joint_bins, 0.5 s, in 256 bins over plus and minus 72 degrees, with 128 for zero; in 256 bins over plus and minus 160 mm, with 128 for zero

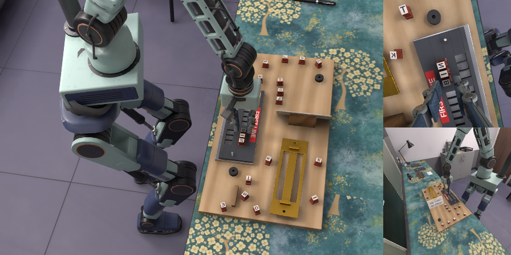R joints 28 28 -1 125 1 26 -105, 370 -188 73, 1 0 -100, -96 27 -1, 24. Torso joints 324. Camera 319 -952 1270, -6 54 -84, 99 -5 -11

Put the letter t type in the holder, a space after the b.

124 133 106 115 148 139 169 45 128
